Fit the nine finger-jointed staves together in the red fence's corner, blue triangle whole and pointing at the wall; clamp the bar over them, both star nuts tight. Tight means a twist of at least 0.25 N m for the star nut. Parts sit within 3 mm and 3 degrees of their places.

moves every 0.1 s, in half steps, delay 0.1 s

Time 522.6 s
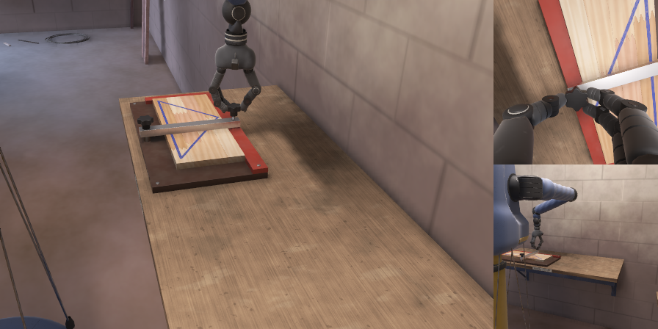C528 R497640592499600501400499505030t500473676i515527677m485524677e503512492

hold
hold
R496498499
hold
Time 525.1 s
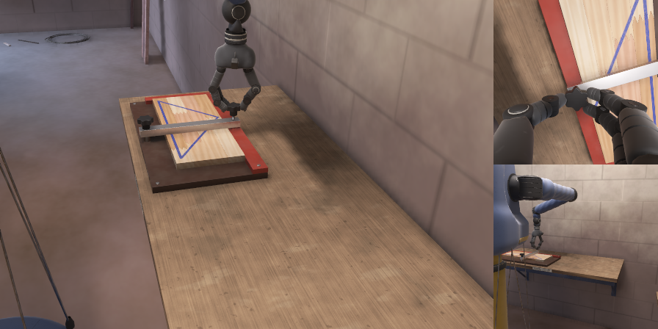C528 R497640592498600501400498505030t500473676i515528678m485524677e503513492

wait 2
R498500499t500516495i500483495m500493499
R500502500
R497502501t500517494i500482494m500492498
Rt500519493i500480493m500489497
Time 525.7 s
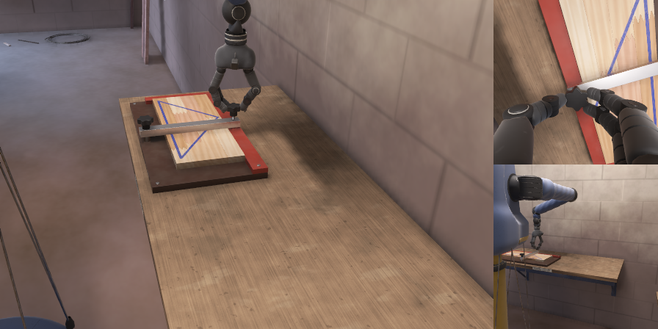C528 R497640592498600501400498505030t500473676i515528678m485524677e503513492

R496502501t500521492i500479493m500488496
Rt500522491i500478492m500487496
R496502499
hold
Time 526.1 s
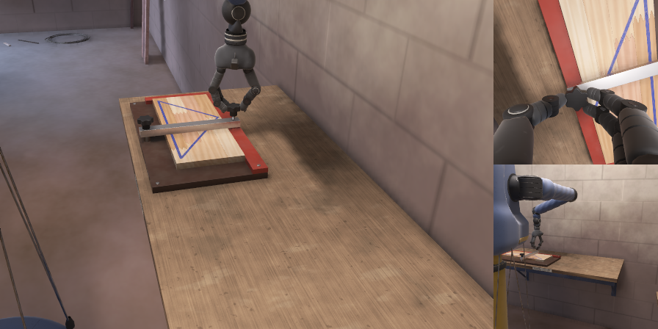C528 R497640592498600501400498505030t500473676i515528678m485524677e503513492

R497502497
R499502497
hold
R500502500
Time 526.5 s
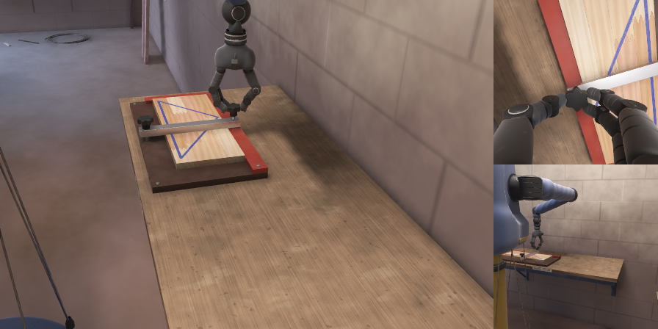C528 R497640592498600501400498505030t500473676i515528678m485524677e503513491

R499502502
R499502504
hold
R495502503
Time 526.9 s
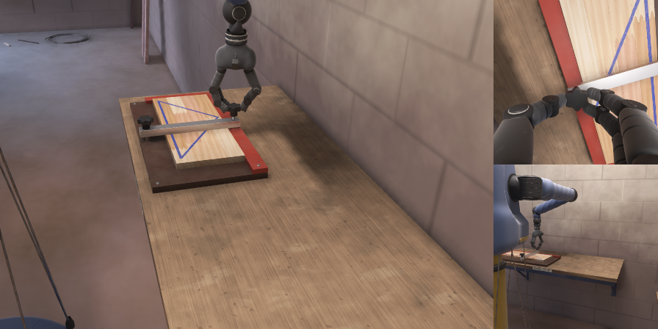C528 R497640592498600501400498505030t500473676i515528677m485524677e503513491

R493502502
R491502501
R492500497t500523491i500477492m500487496
R495502496
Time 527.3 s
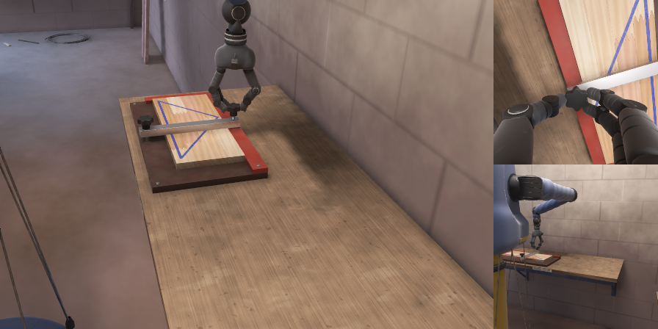C528 R497640592499600500400498505030t500473676i515528677m485524677e503513492

R499502496
R501500496
R503502499
R502502501
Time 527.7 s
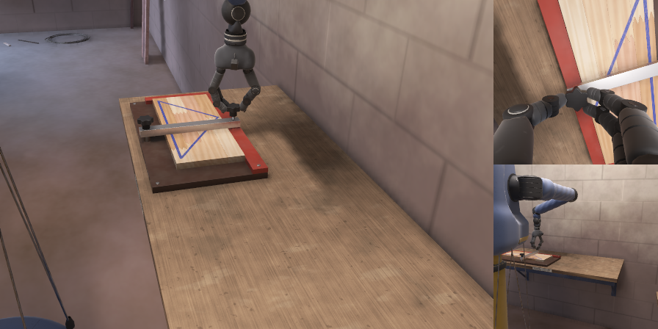C528 R497640591498600501400498505030t500473676i515528678m485524677e503513491

R501500504
R500502506
R496502507
R492500506
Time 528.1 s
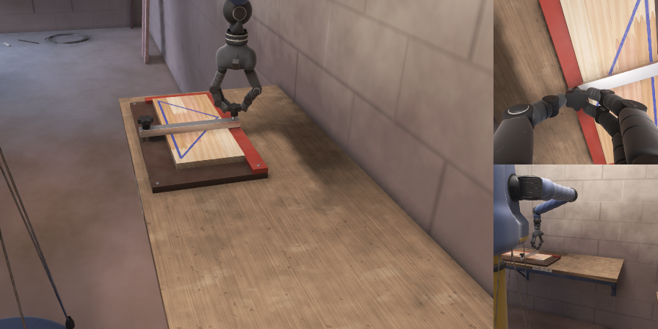C528 R498640592498600501400498505030t500473676i515528677m485524677e503513491

R491502503
R490502499
R494498494t500521493i500479493m500489497
R496496492t500517494i500482494m500492498
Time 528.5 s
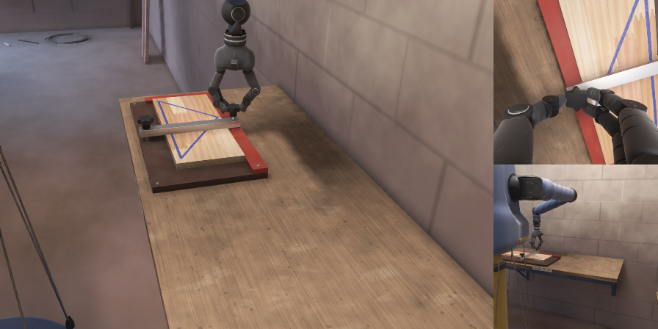C528 R497641592499600500400499505030t500473676i515527678m485524677e503514492

R498496493t500519493i500480493m500490497
R500496494500500500500t500522492i500478492m500488497
R504496495t500523491i500477492m500487496
R505498497
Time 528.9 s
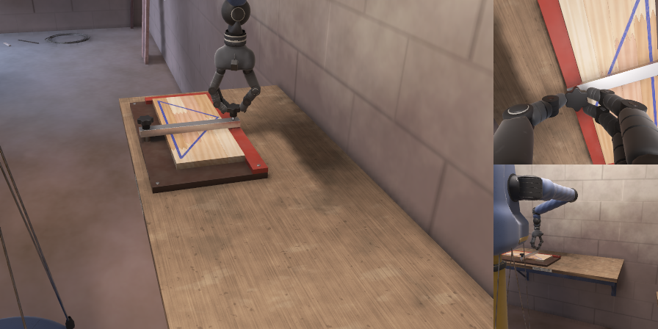C528 R497641592499600501400499505030t500473676i515528678m485524677e503514490

R504498501
R501498504t500521492
R499498502
R496496499
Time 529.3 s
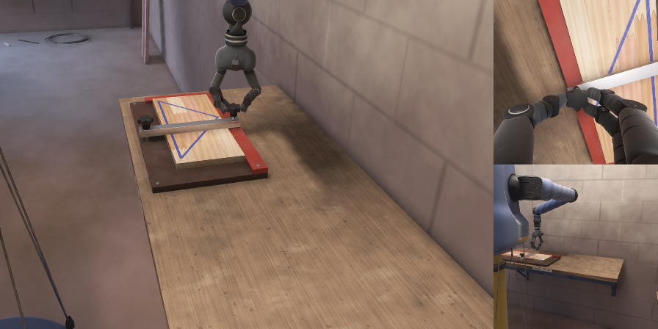C528 R497641592498600501400498505030t500474676i515528678m485524677e503514491

Rt500520492i500477492m500488497
hold
hold
R496500499
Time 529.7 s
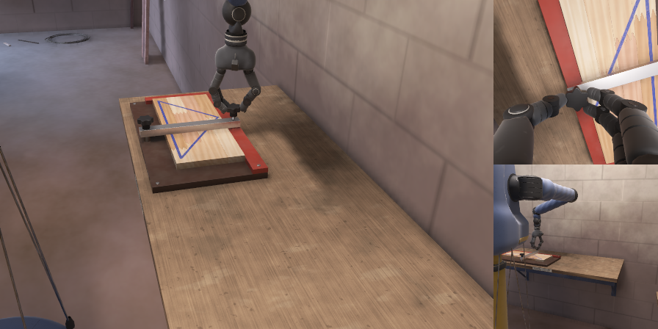C528 R497641592498600501400498505030t500474676i515528678m485524677e503514491

R496502499
R498504499
R498506499
R498506499
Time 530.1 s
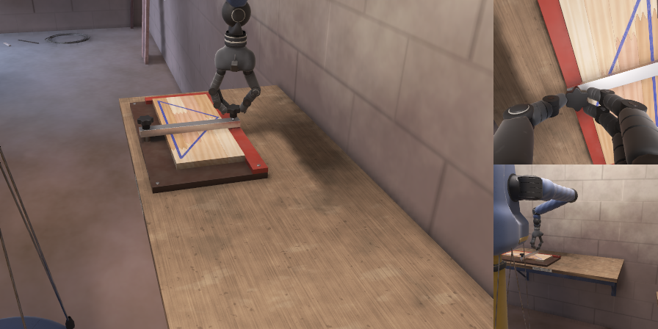C528 R497642592498600501400498505030t500474676i515528678m485524677e503514491

R498506499
R498496499500500500500
R497496497
hold
